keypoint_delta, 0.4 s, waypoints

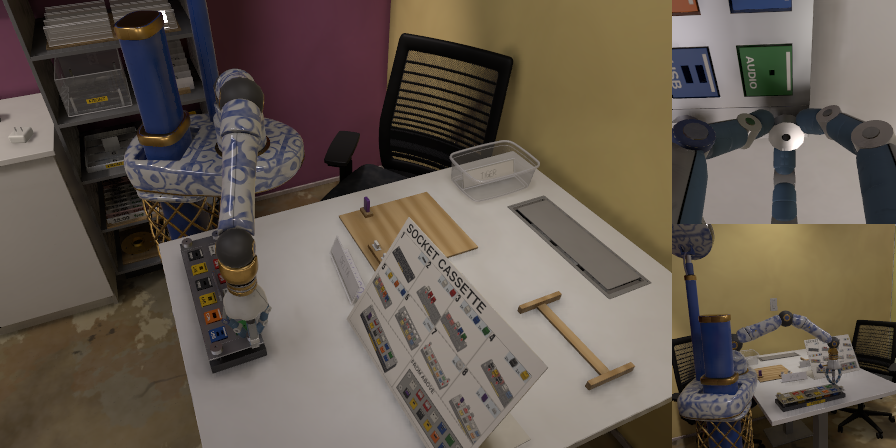R -200 893 701, -1 100 -1, 98 0 -17, 20, tips 0 -17 145, 16 10 146, -16 10 146. Base. Camera 962, -1 64 77, 100 2 0

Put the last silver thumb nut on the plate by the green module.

R500501503529501516474500486t500509495i487493493m512494493 B500500500
